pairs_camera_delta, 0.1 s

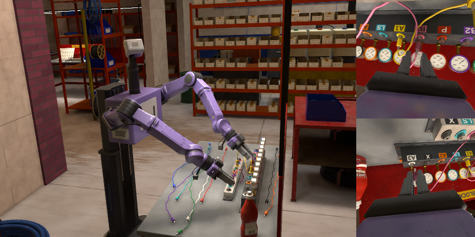R 234 278 1585, 79 59 15, 4 -30 95, 13. L 367 190 1840, 67 71 -21, 53 -27 80, 27. Base. Camera 859, -5 -96 -29

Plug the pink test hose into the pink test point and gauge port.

R: position x=+0 y=+0 z=+0 grip=-13 | L: position x=+15 y=+5 z=-3 rotation rx=-0.5 ry=+0.1 rz=-0.5 | base forward=+0 left=+0 turn_left=+0.0
